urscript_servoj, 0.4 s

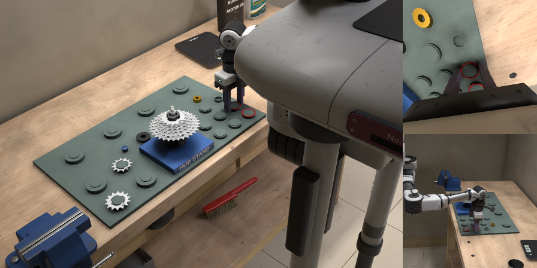R joints 88 88 -90 110 89 -90 28, 636 -249 29, 0 1 -100, -8 -100 -1, 41. Torso joints 658. Base. Camera -149 628 840, 57 -54 -62, -71 -70 -6
servoj([1.5290, 1.5406, -1.5666, 1.9258, 1.5528, -1.5793, 0.4805])
rq_move(160)
set_torso([0.658])
set_base([0.000, 0.000, 0.0000])

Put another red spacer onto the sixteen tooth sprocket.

servoj([1.5281, 1.5585, -1.5335, 1.9217, 1.5809, -1.6039, 0.4775])
rq_move(205)
set_base([0.000, 0.000, 0.0001])
